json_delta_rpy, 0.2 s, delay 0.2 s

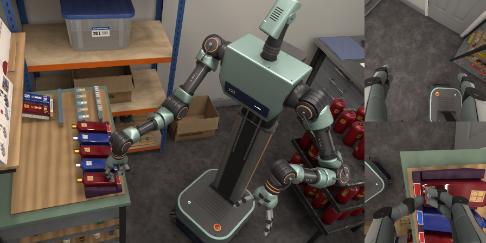R 627 -261 83, 10 -6 -99, 86 -50 11, 8, tips 0 -12 136, 12 13 146, -12 13 147. L 421 310 212, 43 0 -90, 0 -100 0, 126, tips 0 75 145, 12 -74 147, -12 -74 147. Base. Camera 1157 427 1331, -58 -41 -71, -67 73 13

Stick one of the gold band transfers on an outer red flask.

{"right": {"position": {"x": 0.6, "y": -0.8, "z": -4.2}, "rotation": {"roll": 0.1, "pitch": 0.1, "yaw": 0.0}}, "left": {"position": {"x": -0.4, "y": 0.2, "z": 0.2}}}
